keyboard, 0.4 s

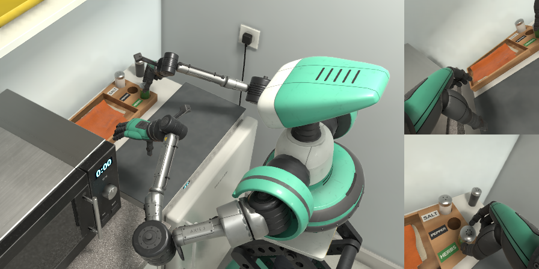R -142 1270 1467, -37 93 -3, -6 0 100, 27, tips 15 17 125, 16 72 126, 7 45 63, -10 43 56, -22 42 51. L -142 1205 1115, -20 97 13, 83 24 -51, 92, tips 15 7 125, 21 -100 125, 4 -100 125, -13 -101 122, -27 -99 105. Base. Camera 2211, 4 72 69, 100 -5 0

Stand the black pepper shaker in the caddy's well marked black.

R> a6 r33 w36 e1 j4 z16 thumb 0 -5 0 index -1 10 0 middle -1 -1 8 ring 0 -2 8 little 1 -2 8 L> x1
